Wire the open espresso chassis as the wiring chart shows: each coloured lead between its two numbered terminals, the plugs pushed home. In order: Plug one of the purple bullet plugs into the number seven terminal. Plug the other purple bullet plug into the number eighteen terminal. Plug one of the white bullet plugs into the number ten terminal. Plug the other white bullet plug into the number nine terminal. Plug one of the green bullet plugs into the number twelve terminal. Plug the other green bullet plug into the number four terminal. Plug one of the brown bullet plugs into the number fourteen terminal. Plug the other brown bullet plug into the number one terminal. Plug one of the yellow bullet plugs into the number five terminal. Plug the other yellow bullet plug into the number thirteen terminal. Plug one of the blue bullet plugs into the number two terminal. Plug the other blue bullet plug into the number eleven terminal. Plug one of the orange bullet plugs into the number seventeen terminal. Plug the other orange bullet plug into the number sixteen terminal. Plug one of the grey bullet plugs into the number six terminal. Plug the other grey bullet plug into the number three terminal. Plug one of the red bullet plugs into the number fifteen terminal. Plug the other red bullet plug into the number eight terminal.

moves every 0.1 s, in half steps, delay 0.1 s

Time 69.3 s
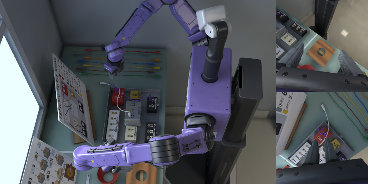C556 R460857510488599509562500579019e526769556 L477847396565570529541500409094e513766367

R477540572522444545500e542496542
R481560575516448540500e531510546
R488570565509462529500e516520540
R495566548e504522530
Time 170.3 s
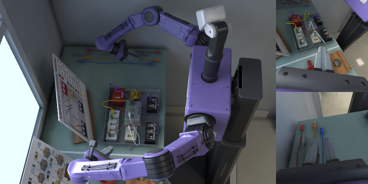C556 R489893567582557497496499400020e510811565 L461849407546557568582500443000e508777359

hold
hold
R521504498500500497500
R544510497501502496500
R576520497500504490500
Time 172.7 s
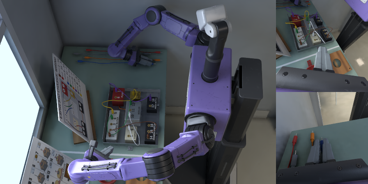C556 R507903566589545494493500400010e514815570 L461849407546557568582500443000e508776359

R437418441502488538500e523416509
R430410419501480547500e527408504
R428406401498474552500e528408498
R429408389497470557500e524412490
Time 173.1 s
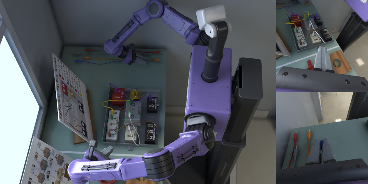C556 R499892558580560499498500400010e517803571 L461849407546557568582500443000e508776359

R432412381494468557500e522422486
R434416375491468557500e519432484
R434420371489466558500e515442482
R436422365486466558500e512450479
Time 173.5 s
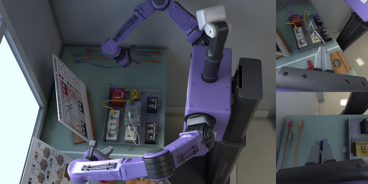C556 R489880543561579508513500401010e520790569 L461849407546557568582500443000e508776359

R435428359482466561500e508460479
R436432355479466561500e505466479
R435438349476468562500e499474477
R437446343473468562500e493482475
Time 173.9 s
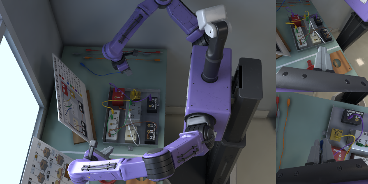C556 R478867519527596510533500406010e521783566 L461849407546557568582500443000e508776359

R435456339471472563500e485490472
R435468335466476562500e477498467
R437484333466484559500e468502458
R439504333467492557500e460506445
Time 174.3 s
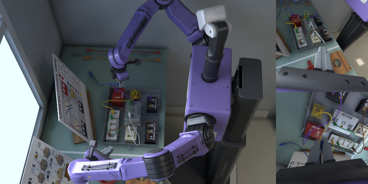C556 R468860495494600498547501412010e519781561 L461849407546557568582500443000e508776359

R444532340469496551500e452514429
R451560351472498544500e445524415
R461594375e440538411
R471616402e440554411
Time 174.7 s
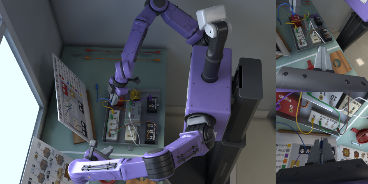C556 R459862470467593482550501414010e512782550 L461849407546557568582500443000e508776359

R484624435493500507500e449560427
R492616463e461558448
R500592483e474546467
R502566494e482536480
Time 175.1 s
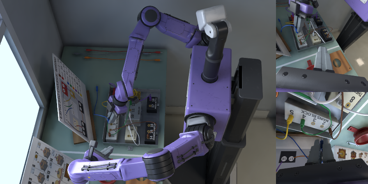C556 R455880457462589477551500414010e504790538 L461849407546557568582500443000e508776359

R503540500
R502522501
hold
hold
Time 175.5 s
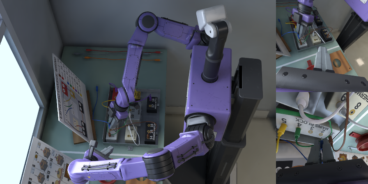C556 R456888456461589477551500414010e502794536 L461849407546557568582500443000e508776359

hold
hold
R499506502502500501500
R499510502
R499518502
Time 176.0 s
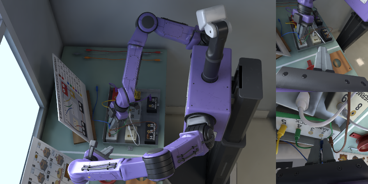C556 R456889456461589477551500414010e502794536 L461849407546557568582500443000e508776359

R499520502
R499516502
hold
hold
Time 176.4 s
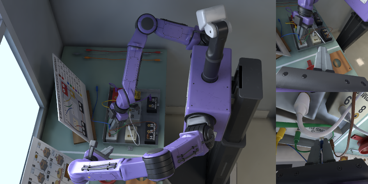C556 R456891457461589477551500414010e501796535 L461849407546557568582500443000e508776359

hold
R499512502
R499520502
R499526502
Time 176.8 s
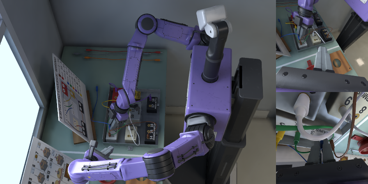C556 R456891457460589477551500414010e501796535 L461849407546557568582500443000e508776359

R499526502
R499524502
R499522502501500498500
hold
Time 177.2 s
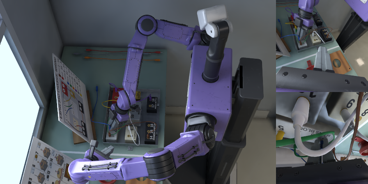C556 R456894457460588477551500414010e501797534 L462849407546557568582500443000e508776359

hold
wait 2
R499506502501500498500
R499502502500500500510
R499500502500500500509
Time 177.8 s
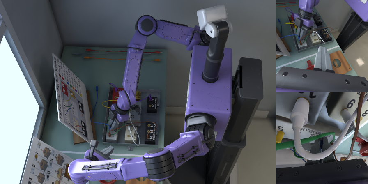C556 R456894457459588477551500414010e501797534 L462849407546557568582500443000e508776359

hold
hold
R503494500
R504486501
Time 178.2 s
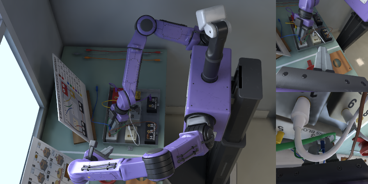C556 R455894457459588477551500414019e501797534 L461849407546557568582500443000e508776359

R508472506e508482513
R512442514e518464527
R518412523501498498500e528446540
R517382534506496492500e539436552
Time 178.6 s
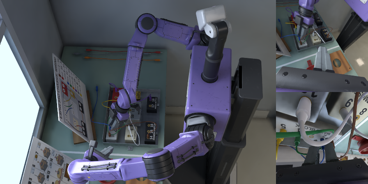C556 R456891457459588477551500414019e502795536 L461849407546557568582500443000e508776359

R510366549512492484500e543440560
R497366564518480474500e538462561
R481376575525470464510e526484550
R467400582530458457500
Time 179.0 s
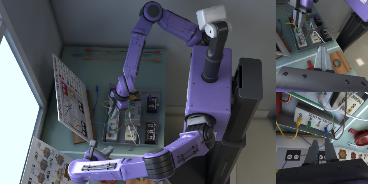C556 R458874463463591479552501415019e508786545 L461849407546557568582500443000e508776359

R456422587534452455500
R447448585538448456500
R441468583542446458500
R438488581544446462500
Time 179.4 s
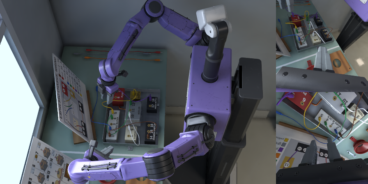C556 R452858477489599492571502430029e508786547 L461849408546557568582500443000e508776359

R436504580546446466500
R438518578548446470500
R439530577552446475500e465566407
R444544573554446479500e472572412
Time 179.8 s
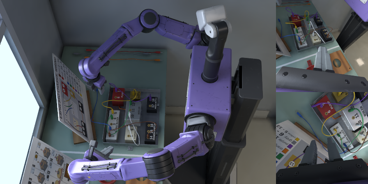C556 R442857490507599515588500453029e503792534 L461849407546557568582500443000e508776359

R452558569555446485500
R464578565555446488500
R479590558555448492500
R495588545545458495500
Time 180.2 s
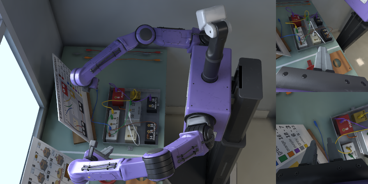C556 R434865500509590543598500480029e499803522 L461849407546557568582500443000e508776359

R505574531533470499500
R510550517520482499500
hold
hold
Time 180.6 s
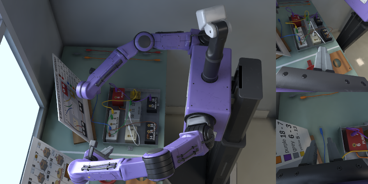C556 R433878506501579562600500499029e498808520 L461849407546557568582500443000e508776359

hold
hold
hold
R498504520504498501500
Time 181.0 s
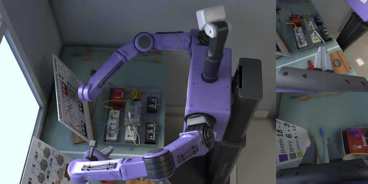C556 R434879507500578563600500501029e498809520 L461849407546557568582500443000e508776359

R494512543509496501500e497510522
R493536569519494501500
R493562583526490501500
R492586580530490502500
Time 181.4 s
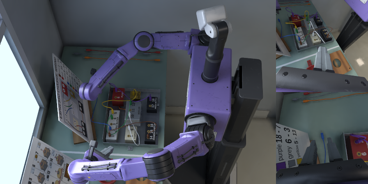C556 R433882513498574567600500503029e498810522 L461849407546557568582500443000e508776359

R493598569529490501500
R495598548522492501500
R498588530514496500500e505576482
R498568516
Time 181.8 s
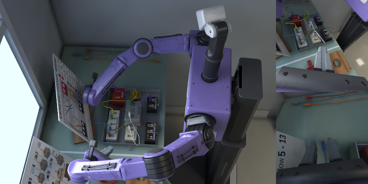C556 R432896524495564577600500507029e497819521 L461849407546557568582500443000e508776359

R500548507
R500528503
R500514500
hold
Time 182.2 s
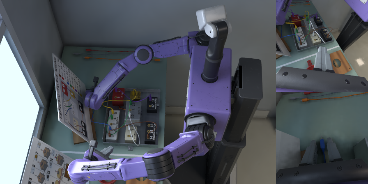C556 R432904525494562578600499508029e498828519 L461849407546557568582500443000e508776359

hold
hold
R500502500500500500471
hold
hold
